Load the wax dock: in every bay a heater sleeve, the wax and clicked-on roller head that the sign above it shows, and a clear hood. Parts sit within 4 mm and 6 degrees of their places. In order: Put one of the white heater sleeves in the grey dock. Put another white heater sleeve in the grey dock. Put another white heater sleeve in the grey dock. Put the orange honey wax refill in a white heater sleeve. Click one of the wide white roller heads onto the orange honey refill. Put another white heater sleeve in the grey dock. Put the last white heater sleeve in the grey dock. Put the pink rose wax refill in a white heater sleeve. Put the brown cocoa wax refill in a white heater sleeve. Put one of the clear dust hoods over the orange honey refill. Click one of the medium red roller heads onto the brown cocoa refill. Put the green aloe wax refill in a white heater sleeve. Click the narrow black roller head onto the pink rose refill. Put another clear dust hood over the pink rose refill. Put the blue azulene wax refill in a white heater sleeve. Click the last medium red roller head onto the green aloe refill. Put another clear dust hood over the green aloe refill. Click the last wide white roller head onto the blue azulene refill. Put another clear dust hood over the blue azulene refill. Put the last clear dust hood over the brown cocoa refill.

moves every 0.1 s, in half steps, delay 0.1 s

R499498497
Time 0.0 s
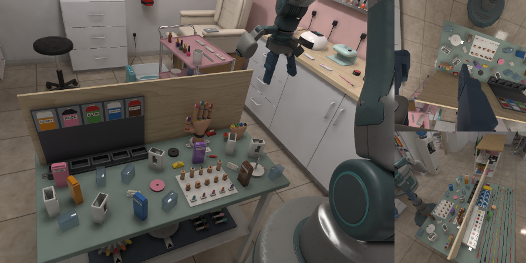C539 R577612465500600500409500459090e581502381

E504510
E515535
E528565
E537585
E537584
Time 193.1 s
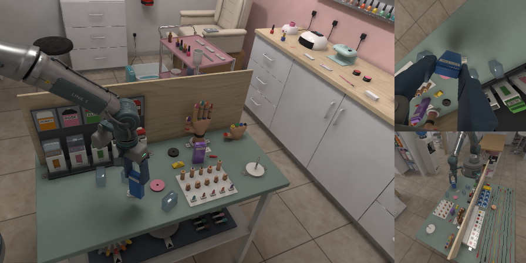C539 R465683411502600503410500543049e388567382

R457464571501462502500
R460466571503462501500
R459464571502462500500
R457464572502462500500
R456466570500462500500
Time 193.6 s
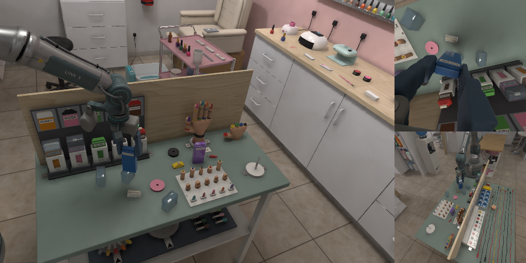C539 R455674430501600504400500509049e380563389

R460468571500462500500
R459468570502462500500
R458470570502464500500
R462474564502466500500
R467482558500470500500
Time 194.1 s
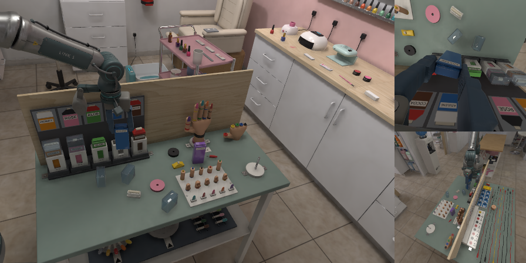C539 R444667449499600504403500475049e375562395

R477504539500478500500
R485520522501488498500
R492518508
hold
R496498498502500501500
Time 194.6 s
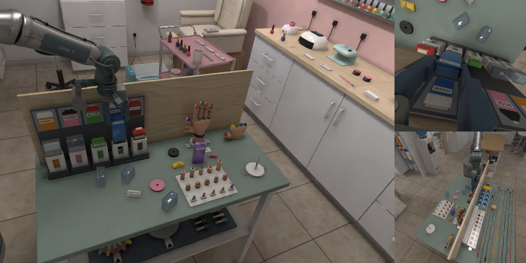C539 R439668458499600504409500459049e374564400

hold
hold
R499504502498500499500
R499514506
R499520506497498501500
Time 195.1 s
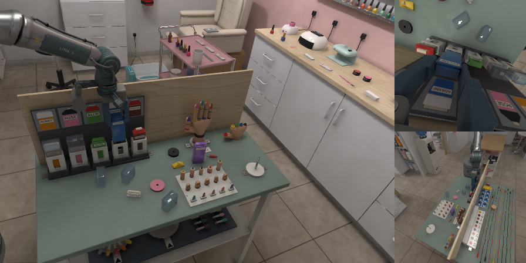C539 R439669458498600504409500459049e374564400

R499524502
R499536497500500500500
R497550497
R496560498
R497562501
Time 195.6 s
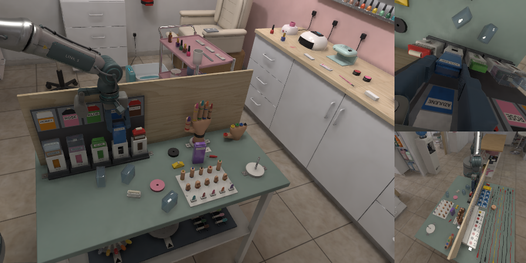C539 R440678459498600503409499459049e377568403

R498550499
R496536498
R496520498
R498512499
hold
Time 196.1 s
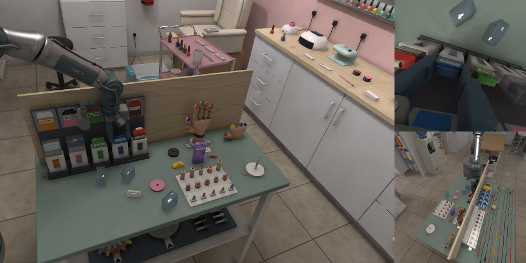C539 R440691459498600503409499459049e381572406

R498498499
hold
hold
R498498499500500500510
R498498499500500500507
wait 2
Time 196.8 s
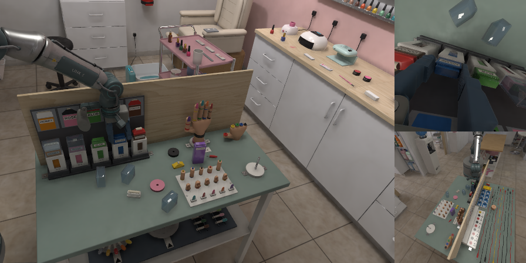C539 R440692459498600503409499459059e381573407

R496482498
R495454498
R492422494
R488398488500502500500
R483386484500504500500
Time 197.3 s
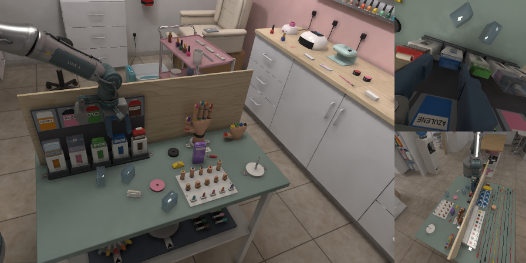C539 R439681459498600503409499459056e378569404

R477384479500506500500
R470388478500508500500
R465390481500508500500
R459390490499508502500
R453392499499510502500
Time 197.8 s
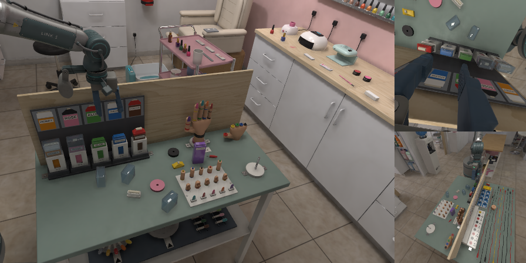C539 R432652454498600504406500465056e366557394

R444400513499510502500
R433410528501512503500
R424430547501514503507
R417458563501514502500
R412490572501518504500
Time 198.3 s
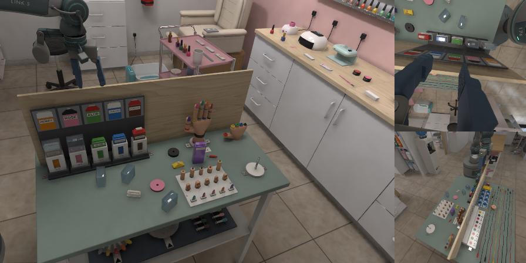C539 R416629461498600505403499475056e354551389

R413516572503524505500
R418542563504534503500
R421560551504546503500
R429576536504554502500
R440584520506560502500
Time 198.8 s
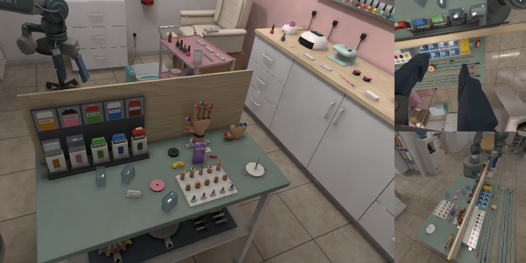C539 R395638478497600507400497506063e348551394

R449588510506562501500
R453588502504562501500
R456588501503562501500
R457588498503564501500
R459590495503564501500
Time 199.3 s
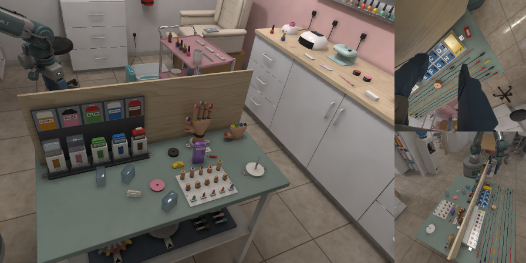C539 R382662480502599510419495558063e345552398

R460592492503562500500
R463592486503562500500
R465594480503564500500
R470596472503560499500
R472600470501556498500
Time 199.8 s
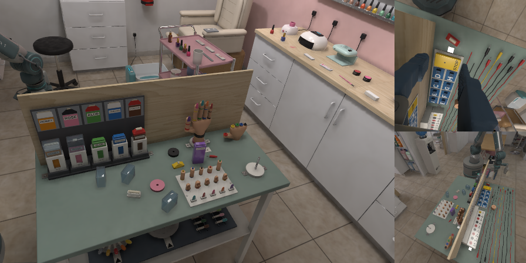C539 R372687478508599509463494593063e344556407

R480590472500544500500
R488570481500526500500
R496540489502512500500
R497516494
hold
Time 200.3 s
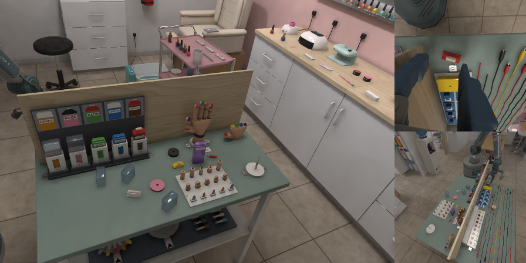C539 R369706473510599507490494599063e345562417

R500498500500500500500
hold
hold
R500496498
hold
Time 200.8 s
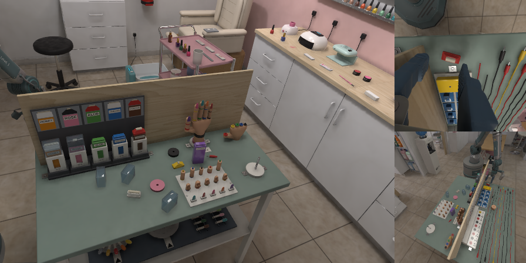C539 R369706473510599507490494599063e345563418

R502496496
hold
hold
hold
R498520502
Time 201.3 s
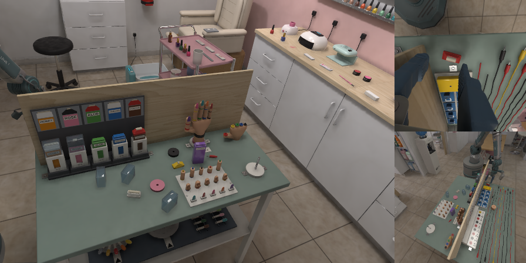C539 R369706473510599507490494599063e345563418

R497544506
R497552506498500500500
R500544502
R498532496
R501522494
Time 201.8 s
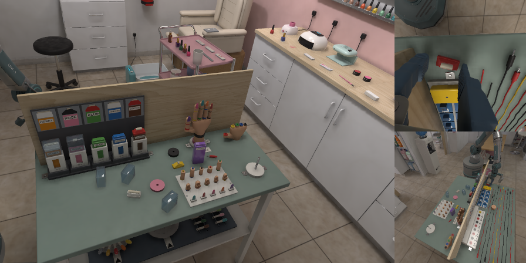C539 R369717474510599506490495599063e347569425

R500514496
R500510498500500500476
R500506496
hold
hold
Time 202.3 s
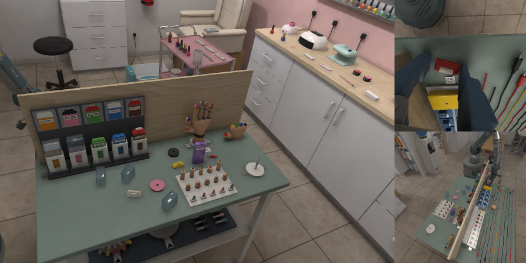C539 R369720474510599507490494599052e348571427

hold
hold
hold
R501470494500498500500
R502436496500494500500
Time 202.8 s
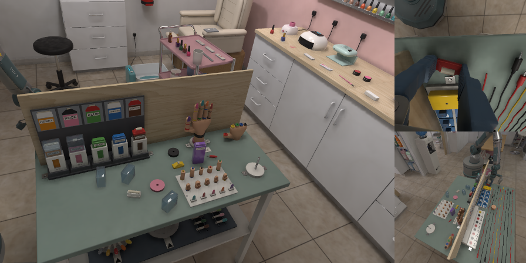C539 R369720473510599507490494599049e348571427

R506404501500484500500
R511392505500474500500
R515390508500466500500
R517396508500462500500
R518402509500460500500
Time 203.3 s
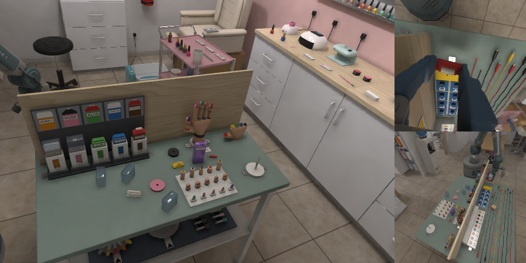C539 R371694474509599509469494595049e345559412

R521404507500460500500
R521406507500460500500
R520408504500460500500
R521410504500460500500
R522410501498460499500
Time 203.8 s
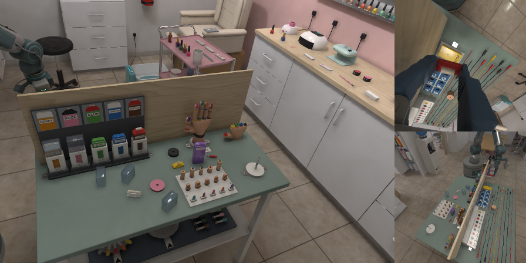C539 R377670477505599512437494578049e342551398

R521412500498460499500
R521414499499460501500
R521418497498460501500
R524420495500460500500
R526424488500462500500
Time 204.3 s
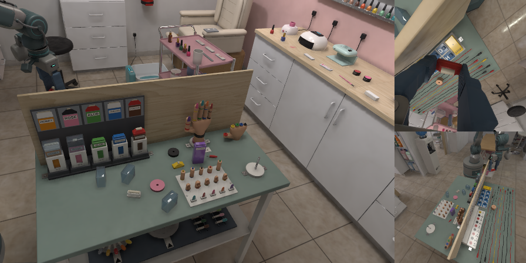C539 R383648477501599512414494550049e342548390

R531426481500462500500
R538432472500460500500
R547438459500460500500
R556452440500462500500
R566468423500464498500
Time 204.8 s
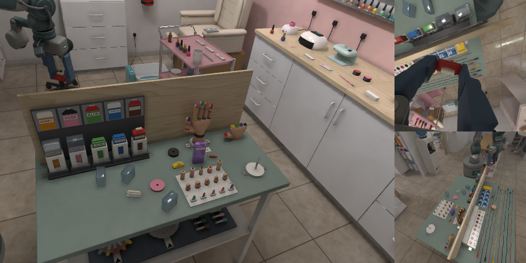C539 R393630469496599512402494516049e342547385

R571494415500466498500
R571522421498468500500
R565558437498470500500
R556586457498470498500
R543602476498472498500
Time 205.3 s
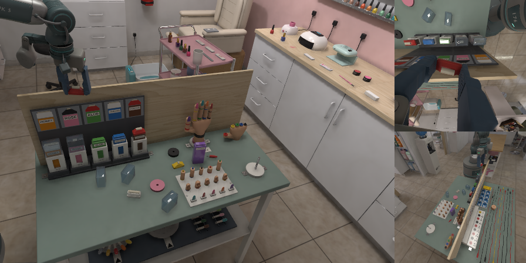C539 R411636451492599511401494486049e347547381

R532608491498476498500
R526610501498478498500
R523610506500478498500
R521608506501480498500
R517604506501484498500
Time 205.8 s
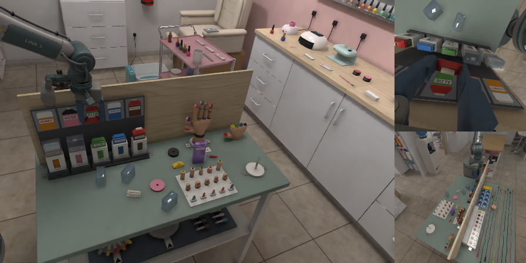C539 R420665450491599508407494465049e360553390

R509584504501490498500
R504558502501494498500
R498528499
hold
hold
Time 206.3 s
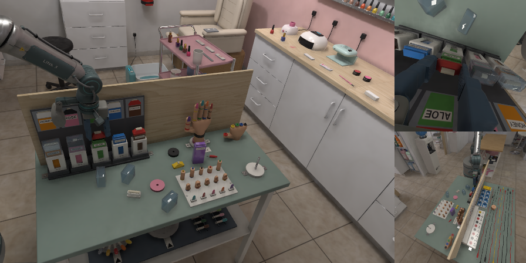C539 R422682451491599507409495458049e369560397

R497496501
hold
hold
R496498500
hold
hold
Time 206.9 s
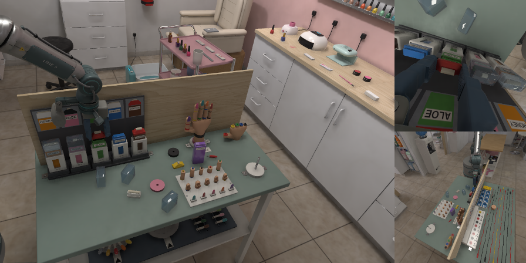C539 R422681451491599507409495458049e369560397

hold
R498506499
R497514501502500501500
R497516501
R498512499
R496514498
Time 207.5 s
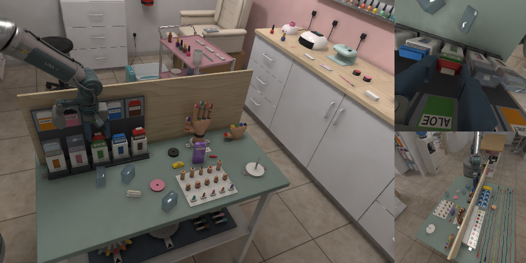C539 R422684451490599508409495458049e371561398

R496520498
R498524499
R498526499
R498524499
R498526499
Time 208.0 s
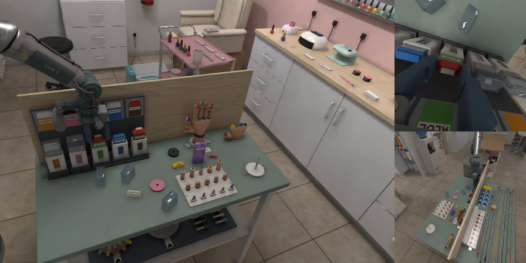C539 R422686451491599508409496458049e371562399

hold
hold
R498518499
R498508499
R498498499
R498490499
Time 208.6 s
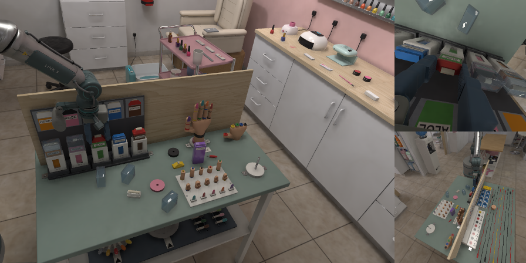C539 R422686451492599508409496458049e371562399

hold
R497490497
hold
hold
hold
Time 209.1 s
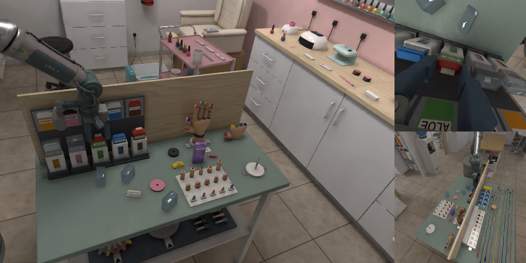C539 R422685451490599508409495458049e371561398

hold
R497500501
R498504499503500499500
hold
R496498498502500501510
R497498501500500500508
hold
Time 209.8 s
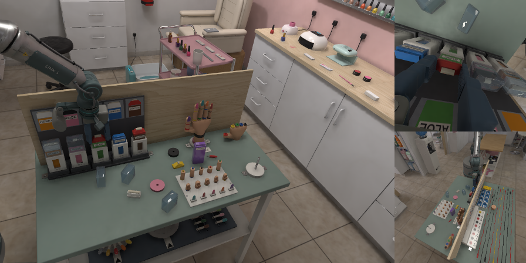C539 R422686451490599509409495458049e371561398

hold
R496494498
R497472497
R496450494
R503444488500492500500
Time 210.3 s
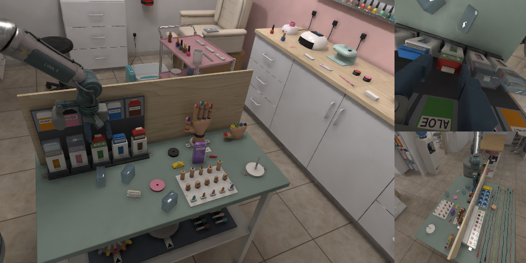C539 R422683451490599509409495458057e370561397

R513456477500480500500
R525484461500464500500
R531508446499452497514
R532524438499444494500
R532526436498442493500
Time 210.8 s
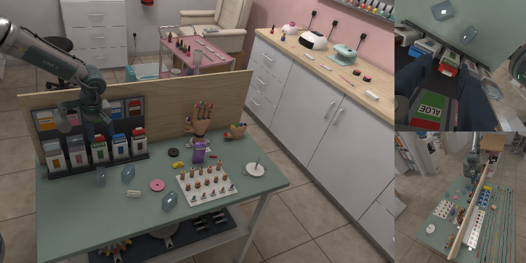C539 R427678442489599506425496434059e370559393

R530528437498442493500
R525528443499442490500
R518528452501442490500
R512526462501442493500
R506526472500442494500
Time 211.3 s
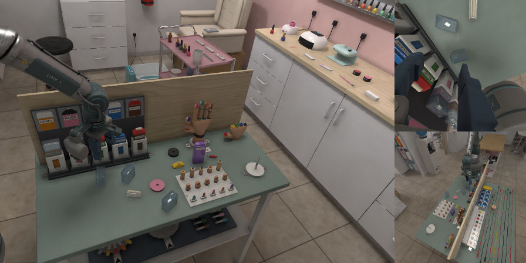C539 R434686427494600502468500405071e375560389

R502526477501442496500
R499524480501444496500
R499526482500450498500
R499534488500466498500
R497538494500482500500
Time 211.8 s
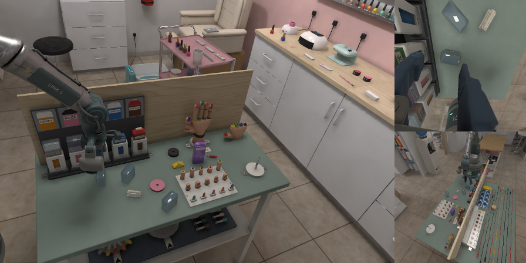C539 R435694422497600500517501401071e378562389

R498524498500492500500
hold
R498496500
hold
R498500500
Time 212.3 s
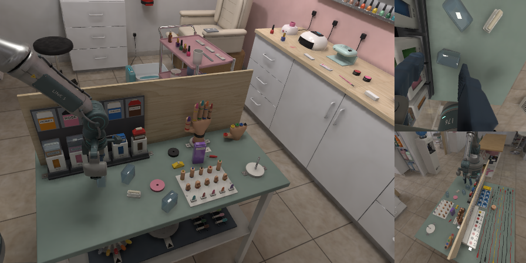C539 R435698422496600500522501402071e381564390

R498520500
R496540499498502498500
R496550499
R496548501
R496536501
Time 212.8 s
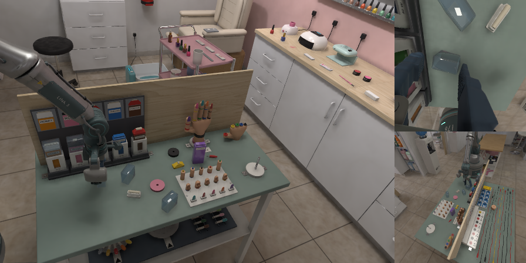C539 R435707422497600499521500402071e384567393

R498520502500500500484
R497506503
R497500503
hold
hold
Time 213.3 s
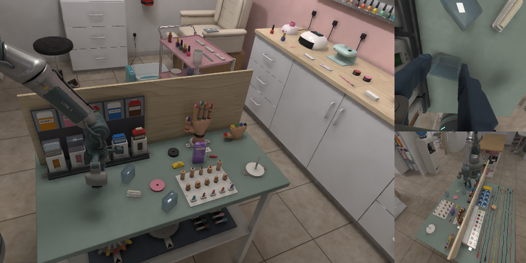C539 R435711423497600499521500402058e387570395

hold
R498498500500500500496
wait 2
R498472500
R498444502500504500500
R493424505500520500500
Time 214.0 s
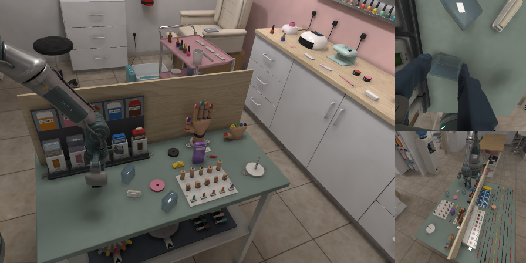C539 R435710423497600499521499402058e386570394

R489422512500538500500
R489428517500550500500
R489436519500554500500
R486442520500554500500
R485440522502556500500
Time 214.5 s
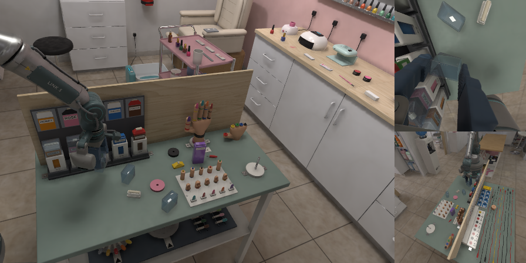C539 R433691426497600500488500401058e376561390

R483440526502556502500
R481442530501556502500
R478444539500556500500
R476442546500556500500
R470442554501556502500
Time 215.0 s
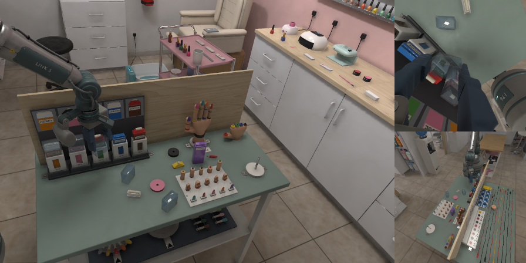C539 R429677434498600502441500420058e367556389

R467448559501554501500
R469460558500548500500
R473474550500538500500
R482498533502524501500
R489518517502512501500
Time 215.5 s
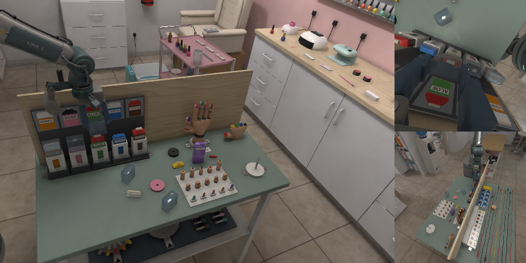C539 R422666448499600503412500453058e361554391

R496518505
R498506499501502498500
hold
hold
hold
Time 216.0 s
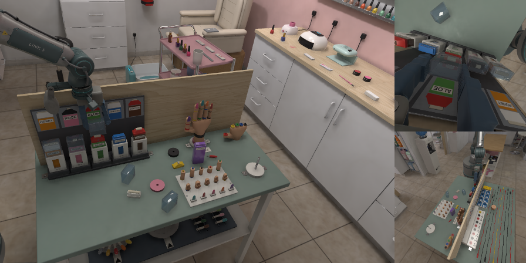C539 R421668451499600504409501459058e361555393

hold
R495508498
R493518497499500502500
R494524499
R497524501
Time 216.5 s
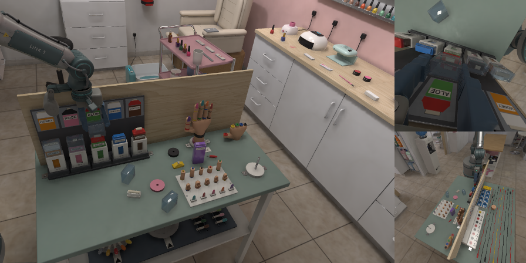C539 R420671450498600503409500459058e362555393

R498522499
R496520498
R498510499
R498502499
hold
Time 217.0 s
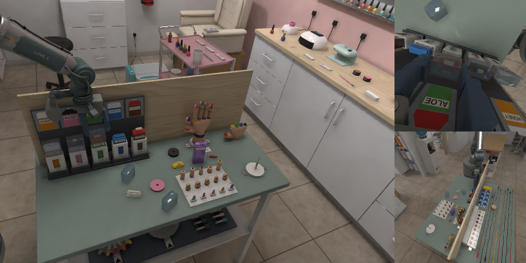C539 R421677451498600503409500459058e364557396

hold
hold
R496512498
R496528498
R498534499
R498528499
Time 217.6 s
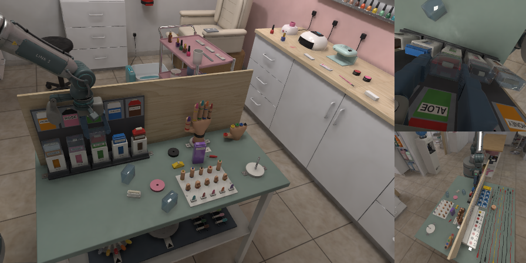C539 R420681450498600503409500459058e365558397

R498518499
R498510499
hold
R496500498
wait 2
R496500498500500500510
R496500498500500500506
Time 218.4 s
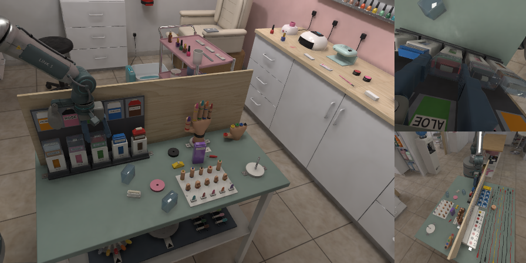C539 R421684451498600503409500459058e367559398

hold
R498500499
R498482499
R496454498
R499436493
